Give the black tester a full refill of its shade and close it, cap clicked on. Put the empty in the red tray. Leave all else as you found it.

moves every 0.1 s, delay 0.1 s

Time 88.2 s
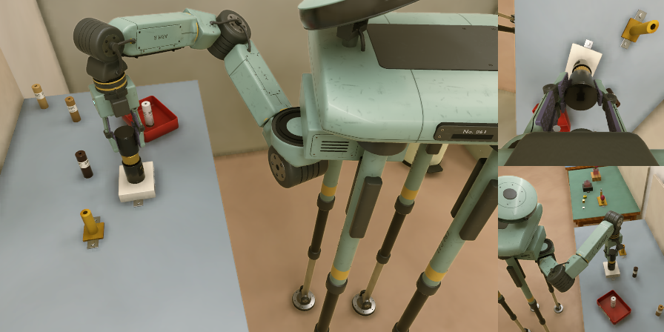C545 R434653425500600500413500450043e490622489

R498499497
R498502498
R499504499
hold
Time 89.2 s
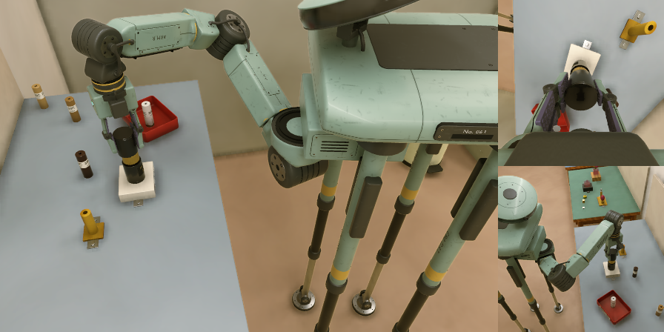C545 R433653425500600500413500450043e489622489

R503499500
R502502500
R500504500
R500504500
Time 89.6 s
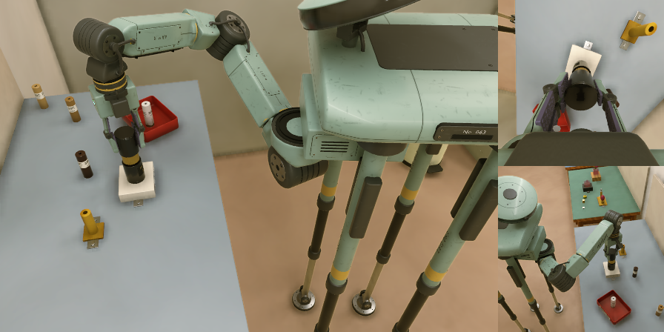C545 R434653425500600500413500450043e489622489

hold
hold
R500500500
R499498500
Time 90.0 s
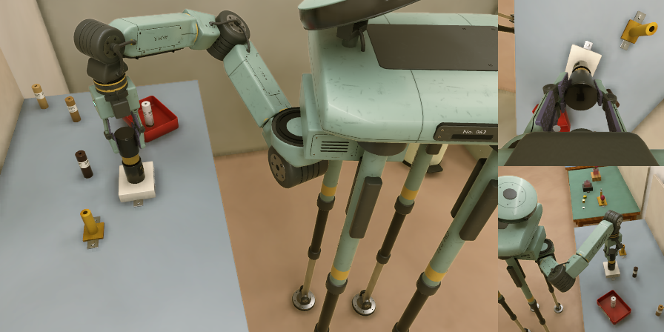C545 R434653424500600500413500450043e489622489

R498498501
R498499503
R498502502
R499504501
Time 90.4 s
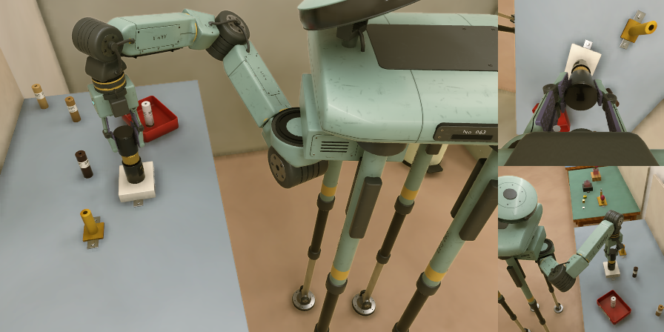C545 R433653425500600500413500450043e489622489

R500503500
hold
R500503500
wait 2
R500500500
R501498500
R502498500
R503499500
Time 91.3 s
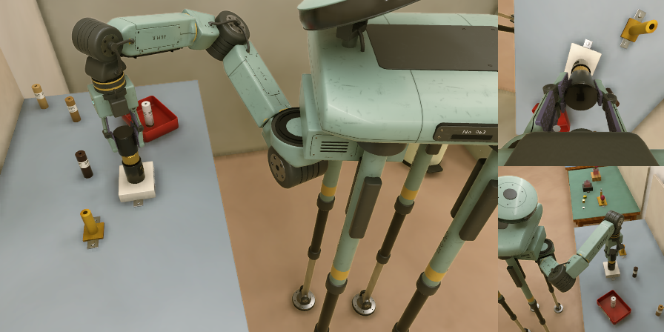C545 R434653425500600500413500450043e489622489

R502502500
R500504500
R500504500
hold
